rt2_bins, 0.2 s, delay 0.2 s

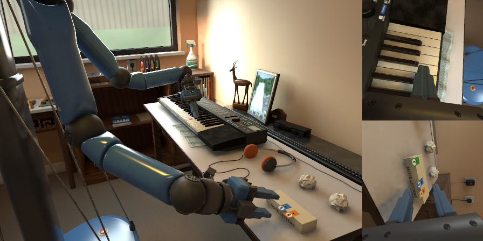R 510 -513 58, 92 -1 -39, 39 0 92, 40. L 595 125 87, 0 -57 -82, -100 0 0, 0. Base. Camera 160 -921 462, 30 89 -33, 94 -34 -5

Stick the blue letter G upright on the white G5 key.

0 137 127 126 128 128 128 146 128 128 128 128 128 128 255 128 128 128
